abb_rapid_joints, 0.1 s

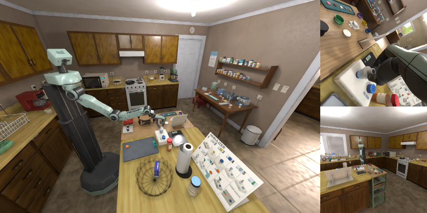R joints -16 49 61 7 -68 -37, 844 250 1060, 25 -18 -95, 67 74 4, 8, tips 21 37 148, 22 73 150, 9 54 76, -14 51 67. Torso joints 722. Base. Camera 1127 -620 1822, -28 83 -49, 94 33 1
MoveAbsJ [-16.4,48.7,61.4,7.4,-68.1,-37.4], vmax, fine, tool0;
g_MoveTo 7.9;
Set_thumb [21.0,36.9,148.4];
Set_index [21.8,73.5,149.8];
Set_middle [8.5,54.4,75.7];
Set_ring [-13.6,51.3,67.2];
Set_torso [722.1];
Set_base [0.0,0.0,0.0];

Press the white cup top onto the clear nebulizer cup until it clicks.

MoveAbsJ [-16.4,48.6,60.7,7.5,-67.3,-37.5], vmax, fine, tool0;
g_MoveTo 0.0;
Set_thumb [23.5,66.4,136.9];
Set_index [26.3,44.4,137.3];
Set_middle [8.5,53.4,76.7];
Set_ring [-13.5,50.9,67.9];
